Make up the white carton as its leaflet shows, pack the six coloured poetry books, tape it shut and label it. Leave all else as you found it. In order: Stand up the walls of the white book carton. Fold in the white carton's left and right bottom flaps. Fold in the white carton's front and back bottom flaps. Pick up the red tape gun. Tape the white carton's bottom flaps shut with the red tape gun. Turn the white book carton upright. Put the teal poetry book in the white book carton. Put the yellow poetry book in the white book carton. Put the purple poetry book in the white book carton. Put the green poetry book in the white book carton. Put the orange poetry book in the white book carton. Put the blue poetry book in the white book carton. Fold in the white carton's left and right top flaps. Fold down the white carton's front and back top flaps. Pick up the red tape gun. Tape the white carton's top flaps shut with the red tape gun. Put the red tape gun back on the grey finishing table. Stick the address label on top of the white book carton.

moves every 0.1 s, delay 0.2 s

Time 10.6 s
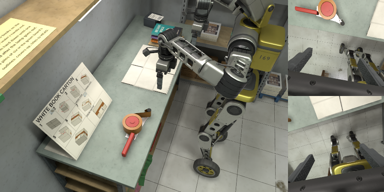C549 R568684505500600500539500592110e583639575 L522685436500600500539500592110e570638383

hold
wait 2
L499502498501500500500
L497504497502500500500
L496506495504500499500e502508496
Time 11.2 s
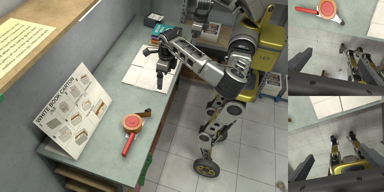C549 R568684505500600500539500592110e582639575 L522685436500600500539500592110e571639383

L495509494505500499500e503510495
L493512493506501499500e503516493
L492515493507501499500e502520493
L491519494508502499500e501524493
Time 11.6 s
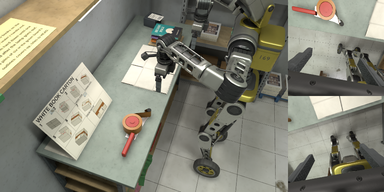C549 R568684505500600500539500592110e583639575 L520688433501600507539493592110e572644380

L491523496509503499500e500527494
L490527500510504499500
L489530505510506499500e494533499
L489532510510508499500e492534501
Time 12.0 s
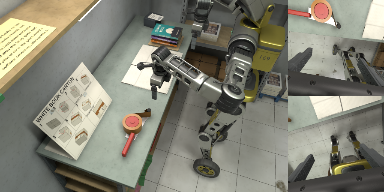C549 R568683505500600500539500592110e583639575 L517696431503598518542482589110e572652378

L490535516510510500500e490534504
L490536523510512501500e486531509
L490535530509514501500e483531513
L491534536508516501500e479528518
